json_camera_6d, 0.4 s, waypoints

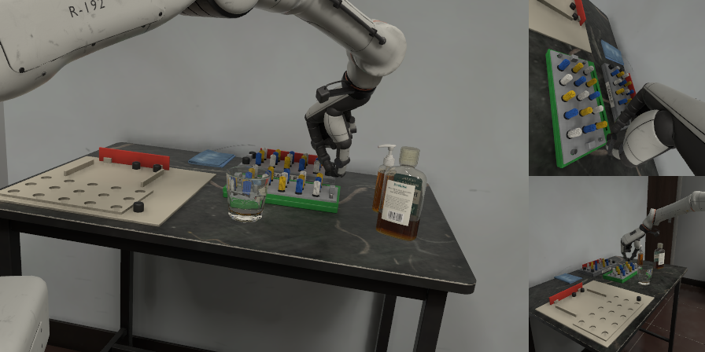R 149 -22 1042, 17 90 41, -51 -28 81, 4, tips 20 48 176, 22 84 178, 9 62 97, -14 58 87, -30 57 78. Base. Camera 1078, 9 -96 -27
{"arm": {"position": [0.149, -0.022, 1.042], "rotation": [-0.843, 0.346, -0.411, -0.511, -0.278, 0.814], "gripper": 0.004, "thumb": [0.020, 0.048, 0.176], "index": [0.022, 0.084, 0.178], "middle": [0.009, 0.062, 0.097], "ring": [-0.014, 0.058, 0.087], "little": [-0.030, 0.057, 0.078]}, "base": [0.000, 0.000, 0.000]}

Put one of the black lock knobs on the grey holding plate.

{"arm": {"position": [0.150, -0.014, 1.044], "rotation": [-0.841, 0.355, -0.408, -0.511, -0.276, 0.814], "gripper": 0.000, "thumb": [0.020, 0.052, 0.175], "index": [0.023, 0.081, 0.177], "middle": [0.009, 0.062, 0.097], "ring": [-0.015, 0.058, 0.086], "little": [-0.029, 0.056, 0.079]}, "base": [0.000, 0.000, 0.000]}
